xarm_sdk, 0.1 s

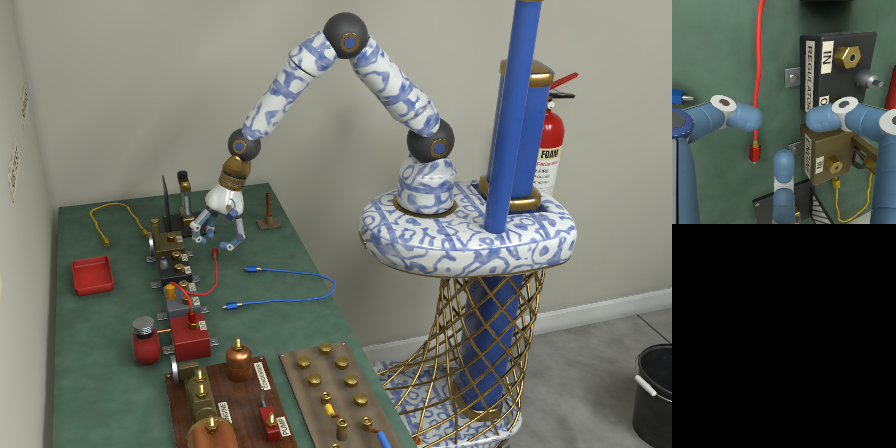R 590 23 904, 36 9 -93, 84 -47 28, 38, tips 0 -27 133, 24 14 132, -24 14 132. Base. Camera 641 1475 1750, -21 -85 -48, -97 22 2
arm.set_servo_cartesian([590.5, 22.6, 903.5, 163.3, -14.1, 65.0])
arm.set_gripper_position(230)
arm.move_thumb(0.0, -27.1, 133.1)
arm.move_index(23.5, 13.6, 132.3)
arm.move_middle(-23.7, 13.6, 132.4)
base.move(0.0, 0.0, 0.0)

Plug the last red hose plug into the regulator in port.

arm.set_servo_cartesian([586.7, -8.9, 895.7, 168.9, -8.3, 68.9])
arm.set_gripper_position(229)
arm.move_thumb(0.0, -26.5, 132.6)
arm.move_index(23.0, 13.5, 132.7)
arm.move_middle(-23.5, 13.6, 132.3)
